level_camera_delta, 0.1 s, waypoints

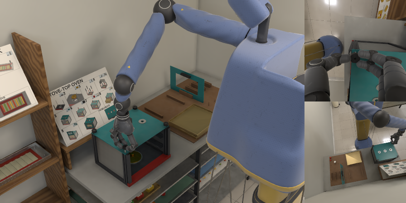R -158 1198 1465, 0 100 -1, -73 0 69, 15, tips 0 -22 159, 15 16 160, -15 14 160. Base. Camera 1440, -1 54 84, 100 2 0

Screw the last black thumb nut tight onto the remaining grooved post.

R499503501502500502485t500509497i500485489m500489493 B500500500
